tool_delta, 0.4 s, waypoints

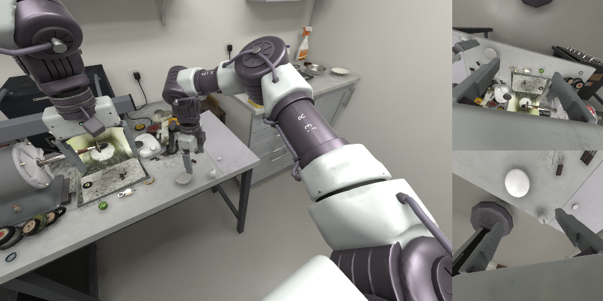R -115 490 490, 0 100 0, 26 0 97, 104. L -282 308 315, 0 100 0, -86 0 -51, 104. Camera 621, 0 67 74, 100 0 0

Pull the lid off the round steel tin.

R506499507500500500500 L500500500500500500500
